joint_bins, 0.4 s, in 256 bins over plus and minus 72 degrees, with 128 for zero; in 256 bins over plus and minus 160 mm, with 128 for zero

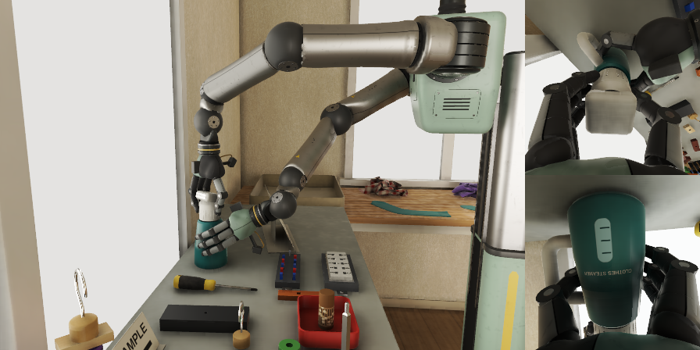R joints 63 -19 -124 46 -11 -55 39, 665 201 71, 88 13 -45, -15 99 0, 72, tips 0 -47 145, 23 46 146, 0 42 147, -23 35 146. L joints 93 19 -115 60 -70 14 103, 656 199 163, 0 0 -100, -87 50 0, 51, tips 0 33 144, 23 -27 146, 0 -36 146, -23 -27 146. Torso joints 891. Base. Camera 224 1163 436, 28 -95 -17, -96 -28 0

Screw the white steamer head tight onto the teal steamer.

127 127 127 126 129 129 128 116 128 128 128 128 128 128 128 128 128 128 128 128 135 126 110 133 142 138 53 74 128 128 128 128 128 128 128 128 128 128 128 128 131 128 128 128
